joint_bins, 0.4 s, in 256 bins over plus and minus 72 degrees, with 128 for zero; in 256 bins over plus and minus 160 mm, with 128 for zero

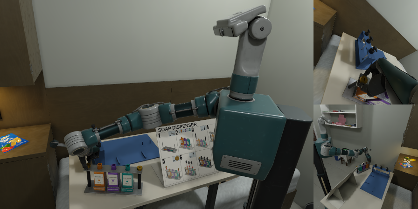R joints 72 -4 -87 45 41 -104 125, 650 -8 134, 2 -6 -100, 23 -97 6, 10, tips 16 30 124, 16 64 126, 6 45 63, -10 43 56, -22 42 51. Torso joints 805. Base. Camera 137 634 741, 27 -90 -36, -95 -30 5

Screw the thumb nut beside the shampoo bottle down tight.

128 128 128 128 128 128 128 37 128 121 129 128 134 129 128 128 128 128 128 128 128 128 128 128 128 128 128
